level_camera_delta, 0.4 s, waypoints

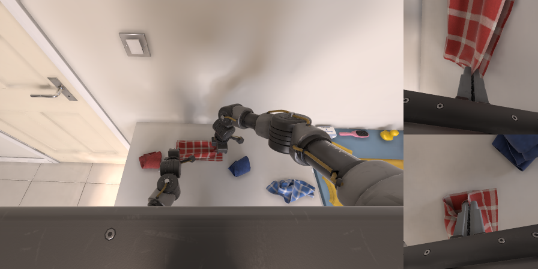R 91 829 388, 0 100 -1, 4 -1 -100, 2. L -126 831 355, -2 79 61, 3 62 -79, 2. Base. Head 0 60. Camera 1619, 0 87 50, 100 0 0

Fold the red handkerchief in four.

R500500498500500500498 L500500500500500500503 B500500500
